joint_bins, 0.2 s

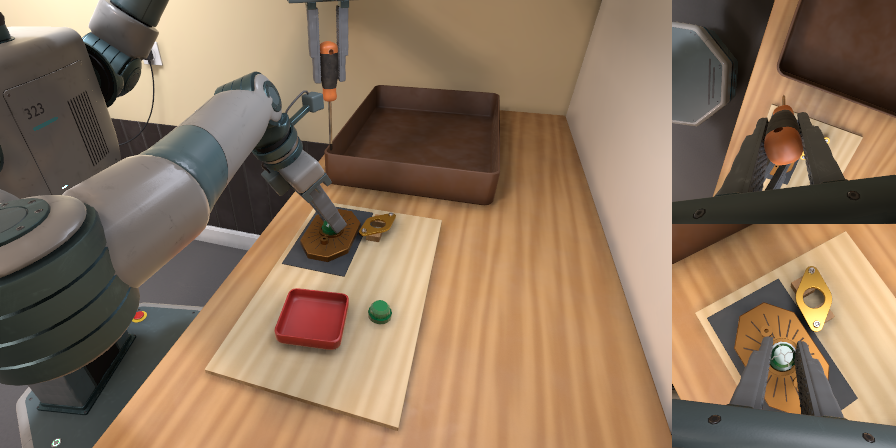R joints 95 33 -90 121 -107 72 53, 591 -35 846, 37 29 -88, 62 -78 0, 26. L joints 145 19 -133 93 -38 77 153, 573 126 1050, 0 0 -100, 96 29 0, 33. Torso joints 521. Base. Camera 674 -622 1256, -10 81 -58, 99 11 -2

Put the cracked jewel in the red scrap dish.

130 128 128 128 130 128 128 47 128 128 128 128 128 128 128 0 129 128 128 128
